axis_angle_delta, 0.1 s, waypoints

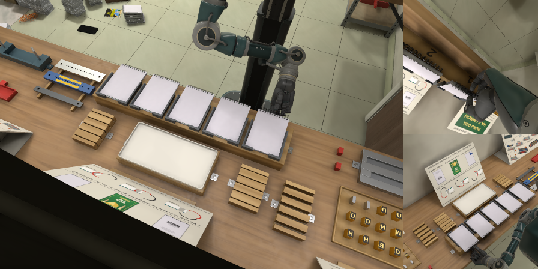R 367 126 63, 97 8 21, 21 6 -98, 6, tips 17 30 107, 19 59 108, 7 44 68, -10 41 61, -21 40 55. Base. Camera 935 83 817, -46 -18 -87, -38 93 1

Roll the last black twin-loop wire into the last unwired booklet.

position: 0.5 0.1 0.3; rotation: -0.21 0.09 0.97 11.0; gripper: 1.5; thumb: 0.0 -0.4 0.0; index: -0.2 1.0 -0.1; middle: -0.1 0.0 0.5; ring: 0.0 0.0 0.2; little: 0.0 0.0 0.2
base: 0.0 0.0 0.0
